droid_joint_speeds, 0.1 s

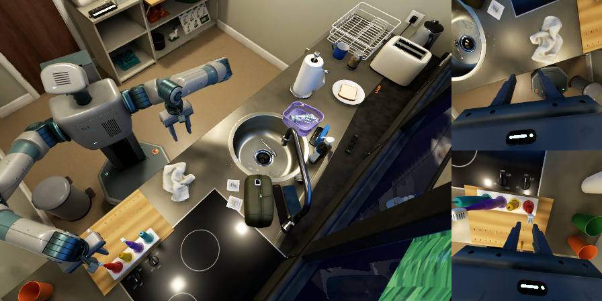R joints 120 23 -107 68 -64 96 -152, 700 -176 1056, 0 -1 -100, 25 -97 1, 32. L joints 133 59 -88 121 126 -108 73, 407 310 1118, 9 1 -100, 8 -100 0, 60. Torso joints 556. Base. Camera 996 142 2065, -39 27 -88, 51 86 4

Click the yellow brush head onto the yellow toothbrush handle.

[0.11, 0.42, -0.05, 0.94, 0.01, -0.23, 0.46, 0.75, -0.01, 0.00, 0.00, 0.01, -0.01, 0.01, 0.00, 0.53, 0.004, 0.000, 0.000, 0.00]
